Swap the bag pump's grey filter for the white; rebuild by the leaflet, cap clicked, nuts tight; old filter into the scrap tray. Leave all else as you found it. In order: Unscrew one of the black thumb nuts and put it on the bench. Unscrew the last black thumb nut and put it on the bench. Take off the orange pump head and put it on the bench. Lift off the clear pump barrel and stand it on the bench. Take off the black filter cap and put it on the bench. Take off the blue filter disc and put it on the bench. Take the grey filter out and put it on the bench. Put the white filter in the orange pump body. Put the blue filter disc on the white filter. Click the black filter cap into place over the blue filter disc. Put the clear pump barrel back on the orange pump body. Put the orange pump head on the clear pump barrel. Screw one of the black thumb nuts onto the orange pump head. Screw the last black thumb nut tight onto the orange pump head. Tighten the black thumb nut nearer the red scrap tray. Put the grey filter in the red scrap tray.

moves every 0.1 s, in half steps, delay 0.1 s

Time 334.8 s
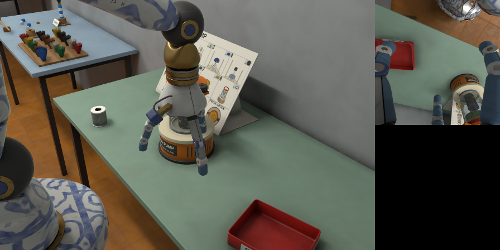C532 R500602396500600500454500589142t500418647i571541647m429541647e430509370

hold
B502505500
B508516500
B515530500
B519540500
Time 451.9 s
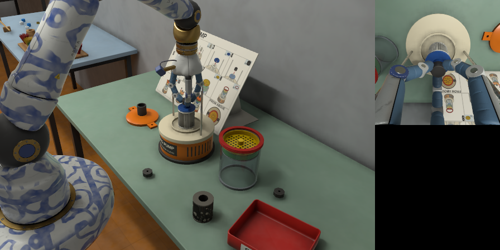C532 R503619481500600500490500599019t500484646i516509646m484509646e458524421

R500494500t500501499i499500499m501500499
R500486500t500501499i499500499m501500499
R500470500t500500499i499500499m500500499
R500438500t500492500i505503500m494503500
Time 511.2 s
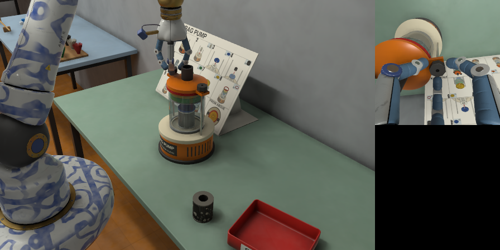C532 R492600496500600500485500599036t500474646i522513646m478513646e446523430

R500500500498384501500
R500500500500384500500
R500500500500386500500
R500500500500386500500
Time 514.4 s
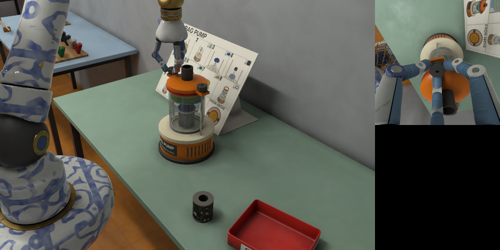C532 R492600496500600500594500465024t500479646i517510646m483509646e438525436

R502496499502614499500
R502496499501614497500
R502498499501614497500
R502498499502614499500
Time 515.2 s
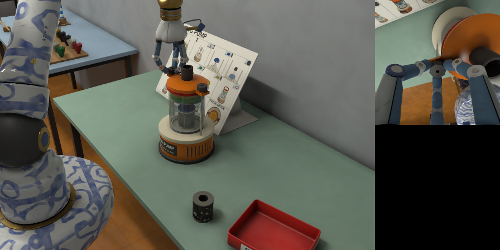C532 R492600496500600500467500406025t500479646i517511646m482510646e431528442

R501492497499464498500t500498500
R501496497497414499500t500498500i502501499m499500499
R499498498498390501500t500497500m499501499
R500500500498384501500t500498500i502501500
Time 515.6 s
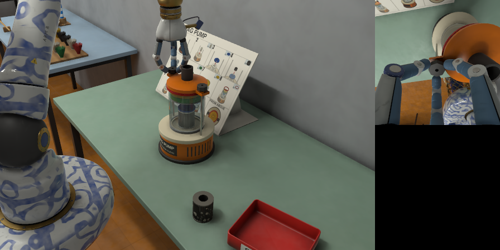C532 R492599496500600500515500401029t500477646i518511646m480510646e434526440

R500500500498384501500t500499500i502501500m499501500
R500500500498386501500t500499500i503501500m498501500
R500500500499386503500i503501501m498502501
R500500500499384503500i502501501
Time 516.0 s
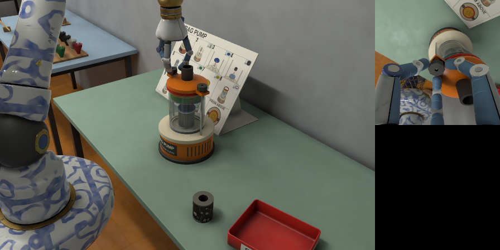C532 R492600496500600500583500445033t500475646i521512646m478512646e437525437

R500500500500384500500t500499501
R500500500500386500500e509496490
R500500500498386501500
R500500500498384501500
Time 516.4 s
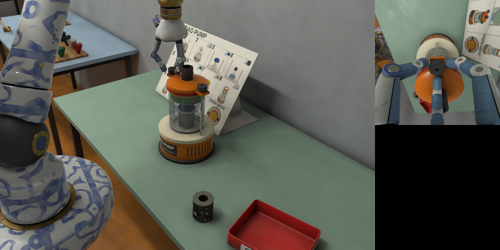C532 R492600496500600500597500525035t500474647i522513647m478512647e440524435

R502500499498386501500
R500500500498386501500
R498500501498386501500
R500500500499386503500
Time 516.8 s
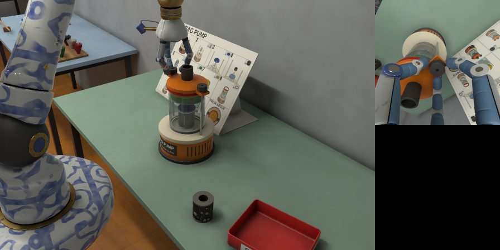C532 R492600496500600500546500589036t500474647i522513647m478513647e444523432

R500498500501384502500
R500500500500384500500
R499500498500386500500
R500500500498386501500e509500495
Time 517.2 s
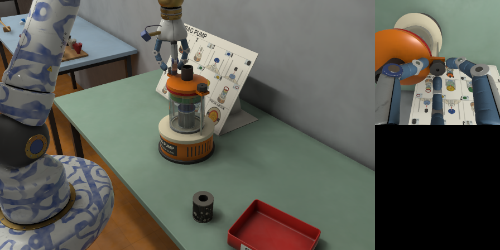C532 R492599496500600500464500593036t500474647i522513647m478513647e447523429

R500500500498386501500
R498500501500386500500
R500500500500384500500
R500500500500384500500t500503500i498499500m503499500
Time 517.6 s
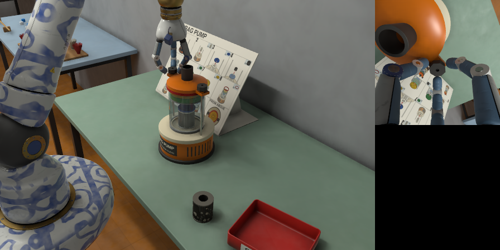C532 R492599496500600500407500536036t500474647i522513647m478513647e450523428

R500502500500386500500t500506500i496497500m505498500
R499502498500394500500m505497500
R500502500500432500500t500506500i496497500m505497500
R500500500500474500500t500501500i499500500m505497500
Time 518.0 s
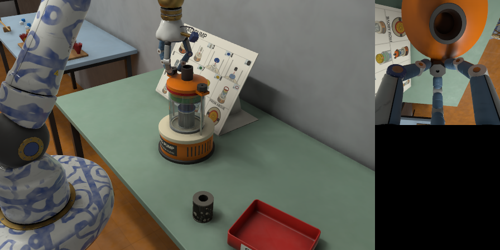C532 R492600496500600500406500467027t500479647i519511647m482510647e453523426

Rt500504498i496498498m504498498
Rt500508496i491495495m509495495
R500500500500510500500t500509496i490494495m510495494
R500500500500548500500
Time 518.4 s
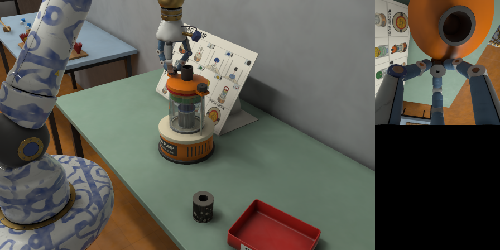C532 R492600496500600500406500467024t500480646i518510646m483510647e453523426

R500500500500588500500
R500498500500610500500i490496496m510493495
R500498500500614500500t500509496i488495495m511492495
R500498500502614499500t500510496i486494494m512491494
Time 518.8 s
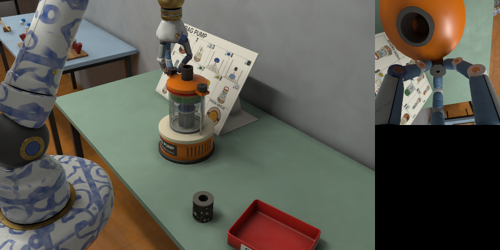C532 R492600496500600500407500538024t500481646i518509646m483511646e450523428

R500498500502612499500t500511495m512491493
R500500500500614500500e480500514
R500500500500616500500i485495493
R500500500500614500500
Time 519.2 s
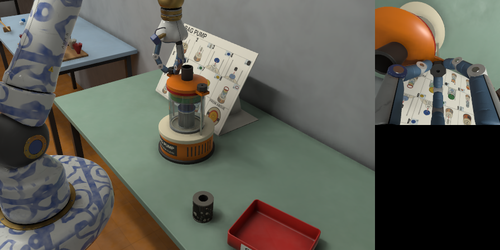C532 R492600496500600500465500594023t500481646i519509646m484511646e446523430

R500500500502614499500
R501498502502614499500
R501498502502614499500
R502498499502614499500
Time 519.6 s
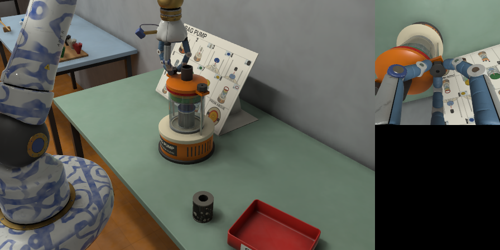C532 R492600496500600500546500589023t500481646i518509646m483510646e444523432

R502498499502614499500
R502498499500614500500
R502498499500614500500
R502498499502614499500i486496494m512491493
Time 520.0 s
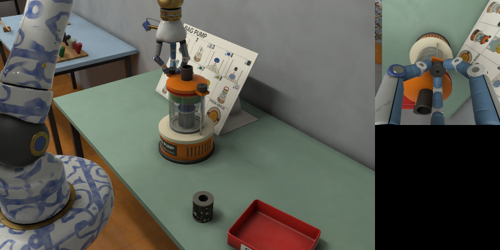C532 R491600496499600500597501526023t500481646i518509646m483510646e441524434

R502498499502614499500e480504514
R502498499502614499500
R502498499501614497500
R503498497501614497500
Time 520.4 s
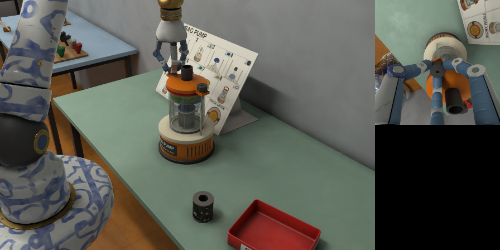C532 R491601496500600500584500446023t500481646i517509646m483510646e437525437

R503496497500614500500
R501496497500614500500
R501498497502614499500
R501496497502614499500
